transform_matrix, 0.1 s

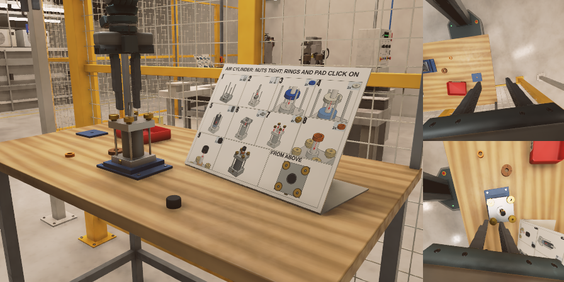R 454 -258 1017, 0 0 -100, 95 -31 0, 31. L 560 382 1296, -1 0 -100, -1 100 0, 70. Base. Camera -100 -953 1140, 76 60 -24, 62 -79 -1
right matrix: 0.307 0.952 0.000 0.454 0.952 -0.307 -0.002 -0.258 -0.002 0.001 -1.000 1.017; gripper: 0.031
left matrix: -1.000 -0.007 -0.005 0.560 -0.007 1.000 -0.005 0.382 0.005 -0.005 -1.000 1.296; gripper: 0.070
base: 0.000 0.000 0.000

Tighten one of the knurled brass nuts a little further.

right matrix: -0.005 1.000 0.000 0.454 1.000 0.005 -0.002 -0.258 -0.002 0.000 -1.000 1.005
left matrix: -1.000 -0.007 -0.005 0.560 -0.007 1.000 -0.004 0.382 0.005 -0.004 -1.000 1.296
